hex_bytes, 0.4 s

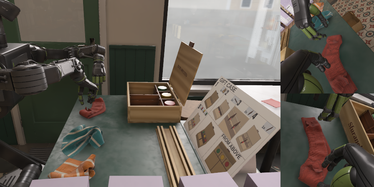R -261 464 983, -9 99 -10, 62 13 78, 30, tips 15 24 124, 24 69 125, 7 69 125, -9 41 66, -21 39 59. L -245 453 1175, 0 100 0, -14 0 99, 62, tips 15 -8 125, 24 -86 125, 6 -86 125, -10 -40 66, -21 -39 60. Base. Camera 1347, 1 38 92, 100 -4 0

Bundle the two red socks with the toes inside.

7ED7528236BD7FC7FEAE7800800800800800800800800800800800800800800800800800800800800800599800800800800800800800800800800800800800800800800800800
